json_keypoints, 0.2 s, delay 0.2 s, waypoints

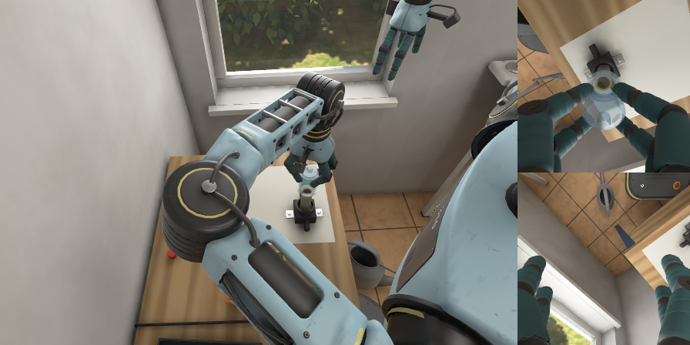R 349 -398 1115, 0 0 -100, 0 100 0, 112, tips 19 -66 131, 19 66 131, -19 66 131, -19 -66 131. L 370 -81 978, -1 0 -100, 97 22 -1, 17, tips 20 16 129, 19 -17 130, -19 -17 130, -19 17 130. Base. Camera 164 316 1555, 41 -45 -79, -78 -63 -4
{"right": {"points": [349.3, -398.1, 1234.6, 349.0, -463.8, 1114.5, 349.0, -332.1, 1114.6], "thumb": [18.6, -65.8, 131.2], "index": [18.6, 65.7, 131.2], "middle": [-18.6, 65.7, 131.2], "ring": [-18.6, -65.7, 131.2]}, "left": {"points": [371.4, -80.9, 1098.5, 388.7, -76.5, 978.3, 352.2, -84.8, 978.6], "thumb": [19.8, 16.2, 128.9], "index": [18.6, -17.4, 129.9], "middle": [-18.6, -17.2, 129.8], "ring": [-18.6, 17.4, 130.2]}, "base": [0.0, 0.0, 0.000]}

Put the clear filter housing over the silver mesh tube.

{"right": {"points": [349.4, -397.5, 1234.7, 349.3, -463.2, 1114.6, 349.3, -331.5, 1114.7]}, "left": {"points": [371.0, -80.7, 1080.5, 381.5, -78.1, 960.4, 359.4, -83.2, 960.5], "thumb": [18.7, 2.3, 123.8], "index": [18.6, 8.5, 116.9], "middle": [-18.6, 9.5, 116.8], "ring": [-18.6, -10.5, 116.2]}, "base": [0.2, -0.2, 0.000]}
